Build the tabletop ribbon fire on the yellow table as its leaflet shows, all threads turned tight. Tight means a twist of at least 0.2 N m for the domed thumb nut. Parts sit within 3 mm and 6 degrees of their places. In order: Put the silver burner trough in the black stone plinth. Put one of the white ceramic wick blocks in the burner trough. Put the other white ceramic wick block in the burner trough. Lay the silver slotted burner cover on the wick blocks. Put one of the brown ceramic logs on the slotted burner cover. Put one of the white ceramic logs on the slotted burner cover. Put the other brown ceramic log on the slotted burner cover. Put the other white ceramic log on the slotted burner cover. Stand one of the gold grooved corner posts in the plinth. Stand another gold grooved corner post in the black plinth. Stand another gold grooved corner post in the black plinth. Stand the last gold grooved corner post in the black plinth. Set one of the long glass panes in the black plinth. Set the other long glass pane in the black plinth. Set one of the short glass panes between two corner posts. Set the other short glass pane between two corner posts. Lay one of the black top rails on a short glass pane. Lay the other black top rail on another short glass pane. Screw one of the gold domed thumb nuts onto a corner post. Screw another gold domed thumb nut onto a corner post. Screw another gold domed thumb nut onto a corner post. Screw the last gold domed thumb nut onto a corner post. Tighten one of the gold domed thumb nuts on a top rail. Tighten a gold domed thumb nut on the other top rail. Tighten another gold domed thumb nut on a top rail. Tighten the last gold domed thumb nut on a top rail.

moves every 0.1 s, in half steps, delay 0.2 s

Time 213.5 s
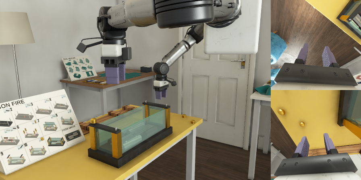C513 R538606630500600500438500422047e597506650 L479538438500600501529500596044e514486364

R527580534
R513564516
R505534507
R501510502
hold
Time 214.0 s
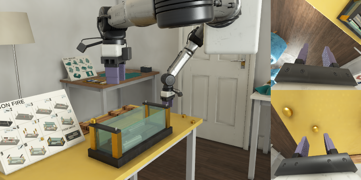C513 R547625640500600500438500422047e595514648 L479537438500600500529500596044e514486364

hold
R499524498
R500548500500498500500e474530489
R501562497
R498560501500500500460
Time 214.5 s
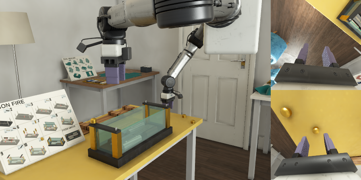C513 R547631641500600500438500421047e593517646 L479538438500600500529500596044e514486364

R500544500502500499460
R502524499502500499460
R501508502500500500500
R500502500500500500460
R500500500500500500467
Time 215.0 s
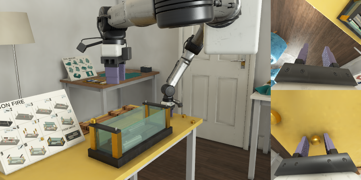C513 R547641641500600500438500421033e589524643 L479537438500600500529500596044e514486364

hold
R500500500
hold
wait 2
R499476498
R497452497
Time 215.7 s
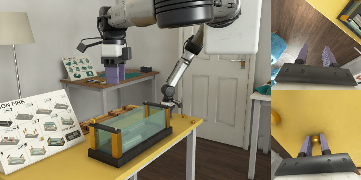C513 R547640640500600500438500421026e588524643 L479537438500600500529500596044e514486364

R491426495
R486408487
R476398473
R466400460
R454408448
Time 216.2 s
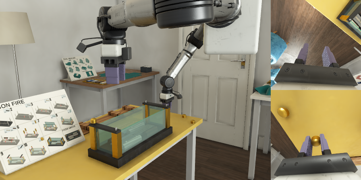C513 R544620637500600501438501421026e595512648 L479538438500600501529500596044e514486364

R446420438
R437434429e466496501
R431444423
R430452421
R429460419
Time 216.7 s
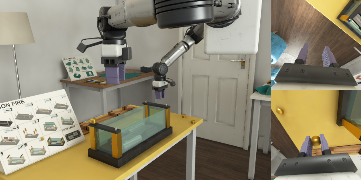C513 R529600620500600501438501421026e590508649 L479537438500600500529500596044e514486364

R430470421
R434480426
R450500443
R467516464
R486516482
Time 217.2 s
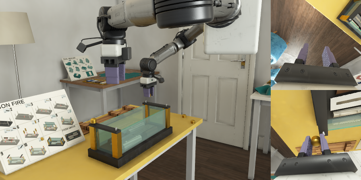C513 R510594600500600500438501421026e573516645 L479537438500600500529500596044e514486364

hold
hold
hold
hold
hold
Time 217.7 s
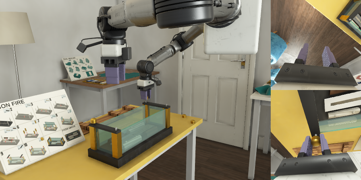C513 R509595599500600500438500421026e570518643 L479537438500600500529500596044e514486364

R500500500
R501504502
R501510502498500501500
R500512500
R500510500
R500510500e493498499
R500510500
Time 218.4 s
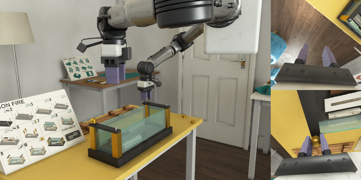C513 R509598599500600499438499421026e571519643 L479537438500600500529500596044e514486364

R498506501
hold
hold
R500500500500500500514
hold
hold
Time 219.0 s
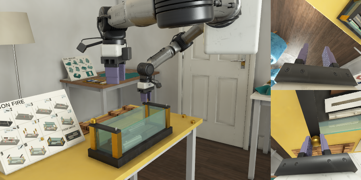C513 R509599599500600500438500421026e570519643 L479538438500600500529500596044e514486364

hold
hold
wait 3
R503478501
R512454503500500500506
R540446511
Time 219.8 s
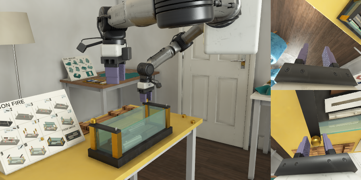C513 R510597599500600500438500421040e570518643 L479537437500600500529500596044e514486364

R571456518
R594486523
R606516525
R610530525
R611534527
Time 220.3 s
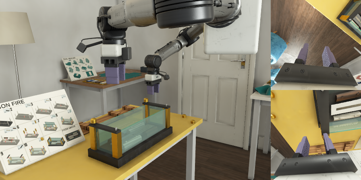C513 R526590603500600500438500421046e587509649 L479538438500600501529500596044e514486364

R609534528
R609534526
R609534526502502499500
R609538526
R602548526500500500500
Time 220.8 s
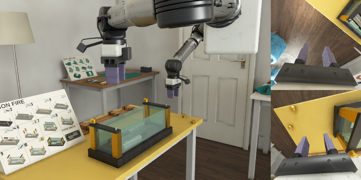C513 R556599610500600500438500421046e607500650 L479537438500600501529500596044e514486364

R593560524
R571576518
R548586510
R525578502e475550493
R509558501
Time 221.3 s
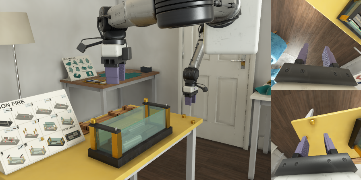C513 R580615616500600500438500422046e611503649 L479538438500600500529500596044e514486364

R499530503
R501510502
hold
hold
R500522500
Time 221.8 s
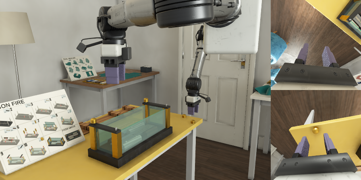C513 R582626616500600500438500422046e607509648 L479538438500600500529500596044e514486364

R500548500
R501562497
R502562499500500500460
R500544500500500500460
R500522500500500500460
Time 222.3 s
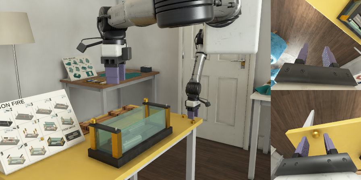C513 R582636616500600500438500422046e604518645 L479537438500600500529500596044e514486364

hold
R501502502500500500460
R500500500500500500465
hold
hold
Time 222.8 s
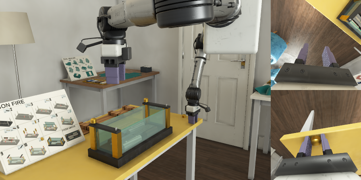C513 R582641616500600500438500422027e603521644 L479537438500600500529500596044e514486364

hold
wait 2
R498472501
R497442497
R493412494
R487392486
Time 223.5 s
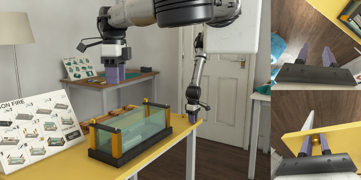C513 R582632615500600500438500422027e605516646 L479537438500600500529500596044e514486364

R476386473
R464388461
R451398445
R440412434
R429430424
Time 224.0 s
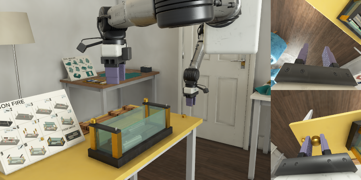C513 R574605607500600500438500422027e611500650 L479538438500600500529500596044e514486364

R422446413e440550497
R418464409e414568491
R415478408
R415490406
R414496404
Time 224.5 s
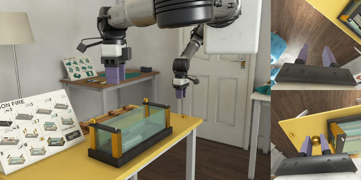C513 R553592585500600500438500422027e593513648 L479538438500600500529500596044e514486364

R412498405
R413498407e385564438
R415500408e388552430
R415500406e394546423
R415500406e401540416
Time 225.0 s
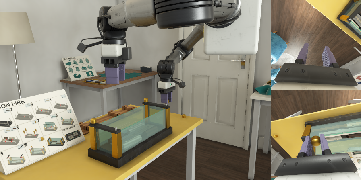C513 R527592557500600500438500422027e563533633 L479537438500600500529500596044e514486364

R415498406e409532413
R415498406e414524408
R415498406e419516406
R415500406e426510403
R414500408e432504401
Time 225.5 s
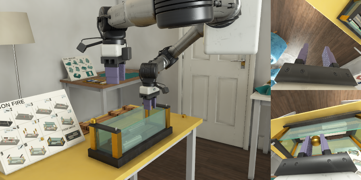C513 R504591531500600500438500422027e538541609 L479537438500600500529500596044e514486364

R415500408e437498398
R415502406
R415506408
R420508414
R437512433
